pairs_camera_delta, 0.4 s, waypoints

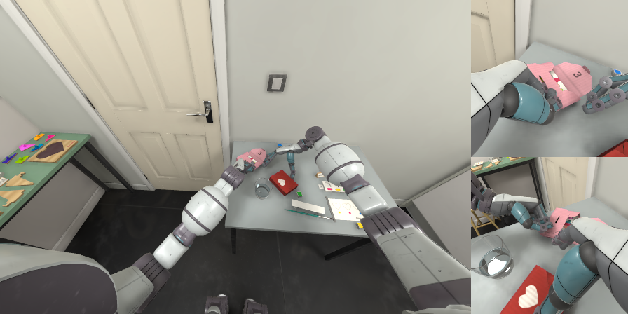R 228 71 847, -27 94 21, -79 -35 51, 119, tips 21 -23 147, 29 137 151, 6 139 150. L 96 82 900, 65 34 68, 42 58 -70, 0, tips 46 -80 126, 29 -56 78, 8 -50 80. Base. Camera 1539, 0 -66 -75

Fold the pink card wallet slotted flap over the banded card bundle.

R: position x=+0 y=+1 z=+1 rotation rx=-0.1 ry=-0.4 rz=-0.9 grip=-1 thumb thumb_x=+0 thumb_y=+0 thumb_z=+0 index index_x=+0 index_y=+5 index_z=-3 middle middle_x=-1 middle_y=+0 middle_z=+0 | L: position x=+0 y=+2 z=+2 rotation rx=-0.4 ry=+0.0 rz=+0.0 thumb thumb_x=-2 thumb_y=-2 thumb_z=+0 index index_x=+0 index_y=+1 index_z=-1 middle middle_x=+0 middle_y=+0 middle_z=+0 | base forward=+0 left=+0 turn_left=+0.0
